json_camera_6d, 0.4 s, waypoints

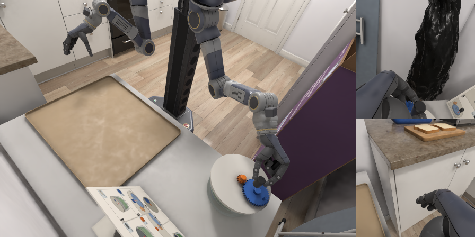R -477 -314 933, -7 94 32, -100 -6 -5, 96, tips 15 -12 123, 21 106 124, 4 106 125, -13 107 122, -28 104 102. L 249 181 578, -53 85 2, -81 -51 28, 9, tips 16 -29 124, 15 -62 125, 7 -45 63, -10 -43 56, -22 -41 51. Base. Camera 726, 14 -64 -75
{"right": {"position": [-0.477, -0.314, 0.933], "rotation": [0.023, 0.325, -0.945, -0.997, -0.060, -0.045], "gripper": 0.096, "thumb": [0.015, -0.012, 0.123], "index": [0.021, 0.106, 0.124], "middle": [0.004, 0.106, 0.125], "ring": [-0.013, 0.107, 0.122], "little": [-0.028, 0.104, 0.102]}, "left": {"position": [0.249, 0.181, 0.578], "rotation": [-0.251, -0.130, -0.959, -0.812, -0.511, 0.282], "gripper": 0.009, "thumb": [0.016, -0.029, 0.124], "index": [0.015, -0.062, 0.125], "middle": [0.007, -0.045, 0.063], "ring": [-0.010, -0.043, 0.056], "little": [-0.022, -0.041, 0.051]}, "base": [0.000, 0.000, 0.000]}

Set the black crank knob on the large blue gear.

{"right": {"position": [-0.477, -0.314, 0.933], "rotation": [0.023, 0.325, -0.945, -0.997, -0.060, -0.045], "gripper": 0.096, "thumb": [0.015, -0.012, 0.123], "index": [0.021, 0.106, 0.124], "middle": [0.004, 0.106, 0.125], "ring": [-0.013, 0.107, 0.122], "little": [-0.028, 0.104, 0.102]}, "left": {"position": [0.305, 0.202, 0.590], "rotation": [-0.231, -0.115, -0.966, -0.832, -0.491, 0.258], "gripper": 0.000, "thumb": [0.017, -0.047, 0.119], "index": [0.018, -0.045, 0.119], "middle": [0.007, -0.044, 0.063], "ring": [-0.010, -0.043, 0.056], "little": [-0.021, -0.040, 0.052]}, "base": [0.001, -0.001, 0.001]}
